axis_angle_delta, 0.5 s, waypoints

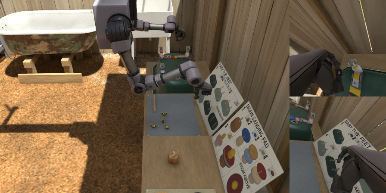R 495 -175 168, 0 0 -100, 76 66 0, 20, tips 15 22 108, 23 71 109, 5 44 74, -11 40 66, -27 38 59. L 443 605 168, 0 0 -100, -71 -71 0, 9, tips 16 -28 108, 22 -61 110, 5 -44 65, -12 -42 57, -28 -39 52. Base. Camera 205 -1412 1111, -3 80 -60, 100 2 -3

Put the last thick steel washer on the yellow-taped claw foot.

right position: 0.0 0.0 0.0; gripper: 2.0; thumb: 0.0 0.0 0.0; index: 0.0 -0.1 0.0; middle: 0.0 0.0 0.0; ring: 0.0 0.0 0.0; little: 0.0 0.0 0.0
left position: -0.2 0.2 -8.4; rotation: -0.47 0.88 0.00 5.4; gripper: 0.0; thumb: 0.1 -0.5 -0.2; index: 0.0 0.4 -0.2; middle: 0.0 0.0 0.0; ring: 0.0 0.0 0.0; little: 0.0 0.0 0.0
base: 0.0 0.1 0.0
